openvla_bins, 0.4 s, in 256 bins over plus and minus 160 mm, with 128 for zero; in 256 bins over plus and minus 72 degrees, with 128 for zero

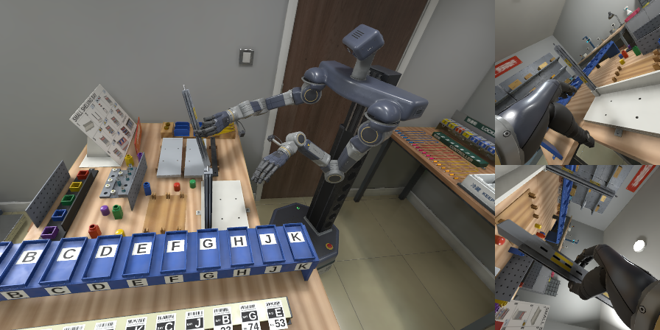R -208 -148 1026, -98 18 8, 2 49 -87, 35, tips 16 28 124, 23 78 125, 6 78 125, -10 41 58, -19 36 58. L 58 58 988, -41 90 13, 51 10 86, 96, tips 15 12 123, 21 -106 124, 4 -106 125, -13 -107 122, -28 -104 102. Base. Camera 1610, 10 -79 -61

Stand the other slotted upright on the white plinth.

150 154 114 141 106 138 53 128 128 128 128 128 128 128 128 128 128 128 128 128 128 128 128 128 128 128 128 128 255 128 128 128 128 128 128 128 128 128 128 128 128 128 128 128 128 128 128
